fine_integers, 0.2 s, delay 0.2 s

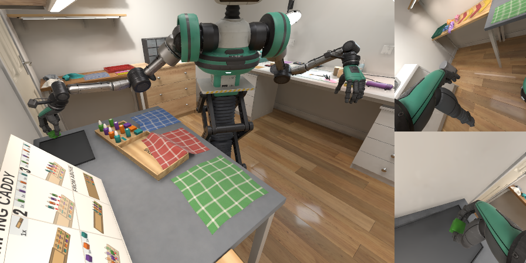R 122 -852 86, 9 -6 -99, -47 -88 1, 29, tips 15 24 124, 23 68 125, 6 68 125, -10 42 56, -22 42 51. L 240 502 190, 0 0 -100, -94 34 0, 96, tips 15 12 123, 21 -106 124, 4 -106 125, -13 -107 122, -28 -104 102. Base. Camera 940 -321 512, -84 14 -52, 18 98 -2
12161,-85228,8555,30132,-7455,1634,2896,1530,2398,12390,2332,6793,12512,620,6795,12485,-1004,4223,5579,-2178,4184,5119,23960,50212,18976,18087,-25659,-24,9600,1505,1200,12308,2110,-10568,12423,396,-10621,12529,-1255,-10690,12154,-2815,-10438,10221,0,0,0

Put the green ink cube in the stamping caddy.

6983,-76858,11148,29650,-9237,1647,1403,1647,4064,11998,2239,5947,12312,590,5946,12209,-1003,4328,5544,-2123,4139,5194,23952,50235,18958,18084,-25654,-12,9600,1503,1200,12308,2112,-10568,12423,395,-10621,12529,-1256,-10690,12154,-2815,-10438,10221,-6,4,-1
